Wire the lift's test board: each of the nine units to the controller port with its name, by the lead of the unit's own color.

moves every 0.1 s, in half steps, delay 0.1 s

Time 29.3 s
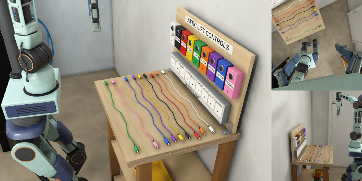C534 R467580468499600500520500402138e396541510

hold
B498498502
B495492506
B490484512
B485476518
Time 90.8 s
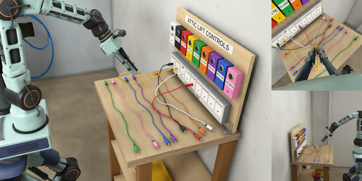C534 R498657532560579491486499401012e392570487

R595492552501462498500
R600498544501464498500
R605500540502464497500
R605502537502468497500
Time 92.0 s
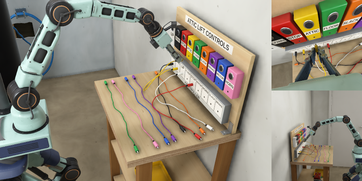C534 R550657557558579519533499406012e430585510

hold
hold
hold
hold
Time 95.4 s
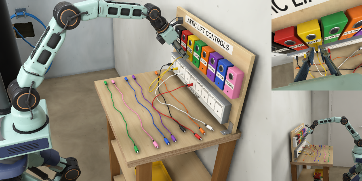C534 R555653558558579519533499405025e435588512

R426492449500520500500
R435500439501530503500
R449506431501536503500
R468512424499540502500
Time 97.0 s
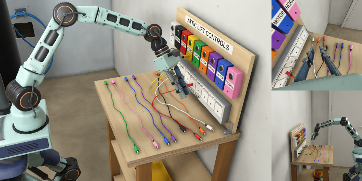C534 R551669498546579460435499424025e432590519

R532548435500538500500
R530552439500534500500
R529558440500526500500
R524558449498516499500
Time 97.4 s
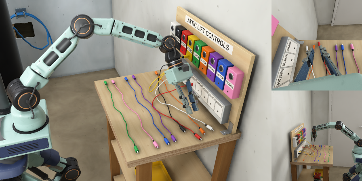C534 R558680484534579449417499444025e447603521

R517554459
R510542473
R506530483501500498500
R503518492
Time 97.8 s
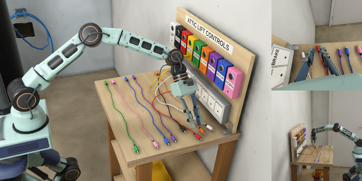C534 R562691476531579447415499448025e455611519

hold
R500500500
R500500500
hold
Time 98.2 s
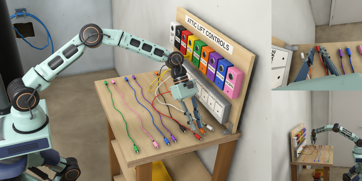C534 R562692476532579447415499448025e455612519

hold
hold
R503506495500496500500
R507514490
R505516489500496500500
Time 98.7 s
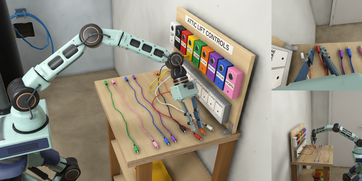C534 R562693475532579447415499447025e456612519

R502516497
R500516500
R502518501
R500520500
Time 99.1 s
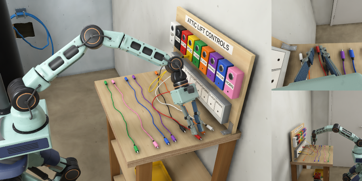C534 R563697474533579448416499445025e456613518

R500518500
R499516502
R500512500
R500506500
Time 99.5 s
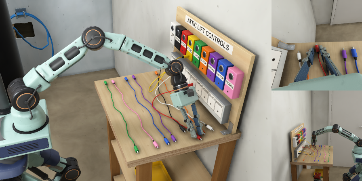C534 R563701474533579448416499446025e457615519

hold
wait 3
R500504500502500501490
R500504500502500501490
R500504500500500500490
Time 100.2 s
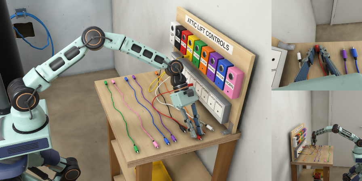C534 R563701474533579448416499446021e457615519

R502504501500500500483
hold
hold
hold
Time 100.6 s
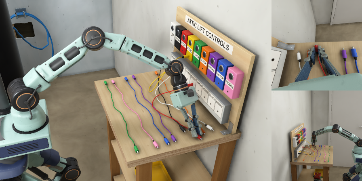C534 R563701474533579448416499446013e457615519

hold
R495490504
R486468510
R475438517500494500500
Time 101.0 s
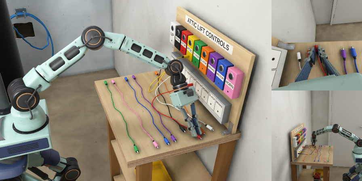C534 R562699475533579448416499446012e457614519

R464420522500488500500
R456412531500480500500
R454414537499472502500
R455416544499468502500
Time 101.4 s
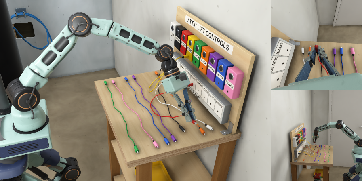C534 R554682480539579452423500436012e445601520

R453420551500466500500
R453426558500464500500
R454432568501464503500
R455440576501464503500
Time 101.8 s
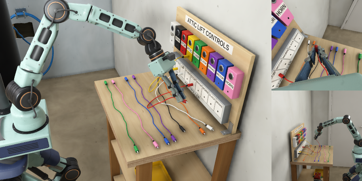C534 R544665492551578465443499418012e427584514

R459450581499464502500
R459460588500464500500
R463472593500466500500
R467480598502464501500
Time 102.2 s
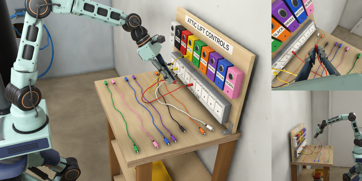C534 R535655510558579479468499405012e413576507

R470488602502462501500
R474494602502462501500
R477500605500464500500
R486502606500464500500
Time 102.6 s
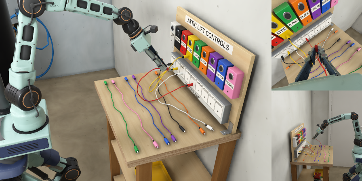C534 R529653532561579496495499400012e407574503

R496502605500462500500
R511504600502464501500
R526508600502464501500
R541510591501470498500
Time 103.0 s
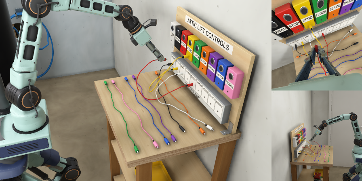C534 R529653555559579513522499402012e410575506

R555512574501482498500
R557512556
R553512539
R544508524
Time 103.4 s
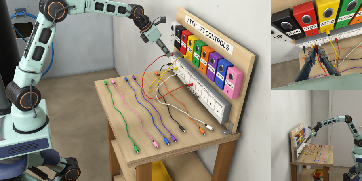C534 R540656570557580519533499406012e422582514

R532504513
R517502506
R506500502
hold
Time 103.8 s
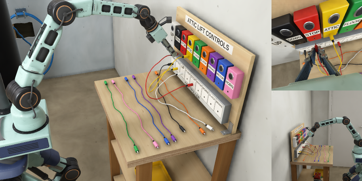C534 R546657573558579520533499406012e429587518

hold
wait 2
R504488500
R507476500500502500500
R512478500500504500500
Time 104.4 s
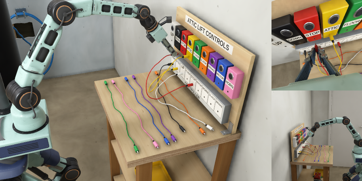C534 R546656573558579520533499406012e429587518

R513486501500504500500
R514494504
R511498505
R509498504
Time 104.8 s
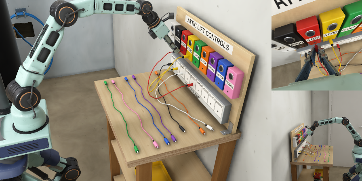C534 R549653573558579518530499405012e431589519

R511500505
R516500505501498498500
R522502507500496496500
R527502510502496494500
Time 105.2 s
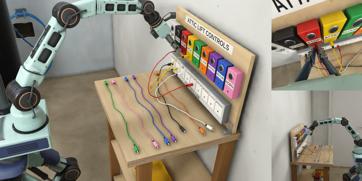C534 R551653574558579518531499405012e433591520

R533502512
R527502510503498495500
R525500509
hold
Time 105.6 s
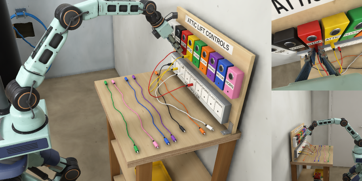C534 R553653575558579519533499405013e435592520

hold
R509498504502500497500
R498498499500500500500
R496498500
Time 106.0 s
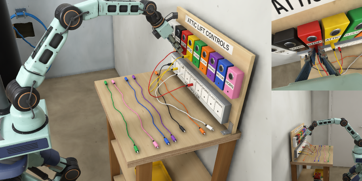C534 R553653575558579520533499406012e435592520

hold
hold
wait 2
R497498498500500500512
hold
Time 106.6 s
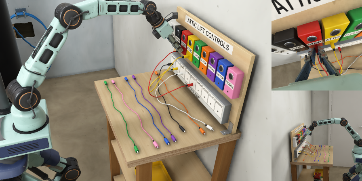C534 R553653575558579520533499406012e434591520

hold
R499500502
R483498494
R454492479
